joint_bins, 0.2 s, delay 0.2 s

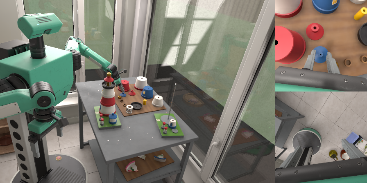R joints 142 72 -120 125 -67 98 -130, 413 -358 357, 0 0 -100, 0 -100 0, 110. L joints 93 128 -120 126 -129 45 40, 280 628 63, 45 22 -87, 45 -89 0, 30. Torso joints 641. Base. Camera 874 -805 945, -27 83 -50, 93 36 11

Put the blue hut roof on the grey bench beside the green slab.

128 128 128 128 128 128 128 255 130 126 123 125 124 126 131 69 129 128 128 128
